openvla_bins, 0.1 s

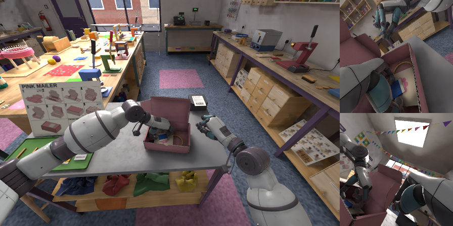R 147 64 622, -40 1 92, -30 -95 -12, 0, tips 20 48 154, 25 63 155, 9 54 93. L -42 135 720, 2 69 72, -96 21 -17, 33, tips 23 -20 139, 24 -93 140, 9 -55 89. Base. Head 0 42. Camera 602, 0 -74 -67

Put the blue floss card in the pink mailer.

128 128 128 128 128 128 1 128 128 128 128 128 128 128 128 128 127 125 124 128 128 128 76 128 128 128 128 128 128 128 128 128 128 128 128 128 128
